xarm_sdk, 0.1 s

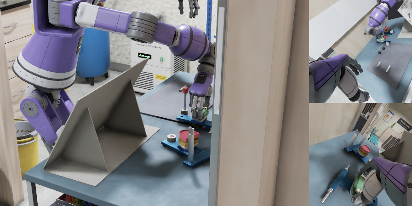R 557 -239 59, 0 0 -100, -32 -95 0, 56, tips 15 11 124, 24 82 125, 6 82 125, -10 40 66. L 448 265 292, 0 0 -100, -71 71 0, 57, tips 15 -11 124, 24 -83 125, 7 -83 126, -10 -41 66. Base. Camera 647 -1857 798, -15 90 -40, 99 16 0
right.set_servo_cartesian([557.1, -238.9, 58.5, 180.0, -0.2, -18.9])
right.set_gripper_position(493)
right.move_thumb(15.1, 10.8, 124.3)
right.move_index(23.5, 81.5, 125.4)
right.move_middle(6.2, 81.5, 125.0)
right.move_ring(-10.1, 40.0, 66.1)
left.set_servo_cartesian([447.9, 265.3, 292.1, -179.9, 0.0, -135.0])
left.set_gripper_position(503)
left.move_thumb(14.8, -10.8, 124.1)
left.move_index(23.9, -82.7, 125.3)
left.move_middle(6.6, -82.6, 125.6)
left.move_ring(-10.1, -40.8, 65.7)
base.move(0.0, 0.0, 0.0)

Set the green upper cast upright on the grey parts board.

right.set_servo_cartesian([557.2, -238.6, 58.5, 180.0, -0.2, -18.9])
right.set_gripper_position(342)
right.move_thumb(16.0, 31.8, 121.3)
right.move_index(22.5, 72.5, 124.4)
right.move_middle(6.2, 73.5, 123.0)
right.move_ring(-10.1, 40.0, 63.1)
left.set_servo_cartesian([447.9, 265.4, 292.0, -179.9, 0.0, -135.0])
left.set_gripper_position(504)
left.move_thumb(14.9, -10.8, 124.1)
left.move_index(23.8, -83.2, 125.3)
left.move_middle(6.6, -82.7, 125.6)
left.move_ring(-10.1, -40.8, 65.8)
base.move(0.0, 0.1, 0.0)
